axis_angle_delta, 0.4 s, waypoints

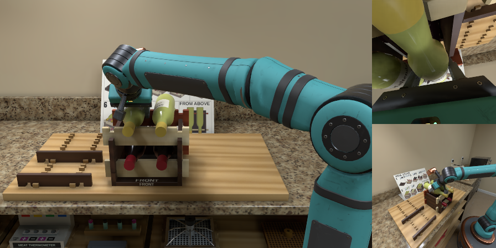R 606 291 1078, 64 -12 -76, 19 98 0, 60. Camera -464 342 1450, 92 -17 -36, -19 -98 0

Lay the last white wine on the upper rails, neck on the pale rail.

position: 0.0 0.0 0.0; rotation: -0.52 0.85 -0.02 0.1; gripper: 7.5
